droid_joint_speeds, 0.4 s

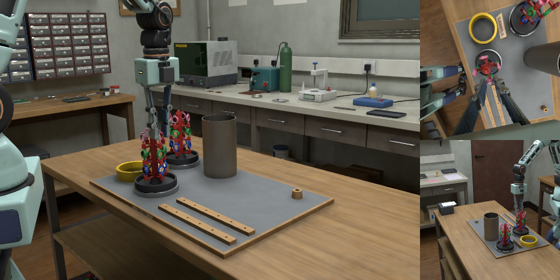R joints -18 17 18 113 -4 51 -77, 384 242 184, -1 3 -100, 91 42 0, 22. Torso joints 403. Base. Camera 215 -782 429, 27 93 -26, 96 -29 -3

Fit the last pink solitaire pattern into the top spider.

[-0.01, -0.01, 0.00, -0.03, -0.02, 0.05, 0.01, 0.85, 0.000, 0.000, 0.000, 0.000]
